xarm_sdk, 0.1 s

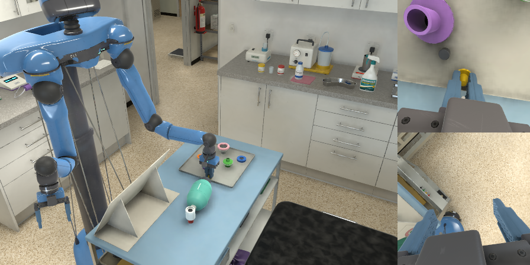R 305 -465 214, 23 -26 -94, -49 -86 12, 94. L 533 298 23, 0 1 -100, 100 9 0, 14. Base. Camera 1344 -976 1222, -48 70 -52, 83 55 -2
right.set_servo_cartesian([305.0, -465.4, 214.3, 172.8, -18.9, -27.1])
right.set_gripper_position(850)
left.set_servo_cartesian([532.5, 298.5, 23.4, 180.0, -0.3, 95.2])
left.set_gripper_position(122)
base.move(0.0, 0.0, 0.0)

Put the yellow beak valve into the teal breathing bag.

right.set_servo_cartesian([305.1, -465.3, 214.3, 172.8, -18.9, -27.1])
left.set_servo_cartesian([540.0, 285.8, 48.1, 180.7, -0.4, 93.7])
left.set_gripper_position(1)
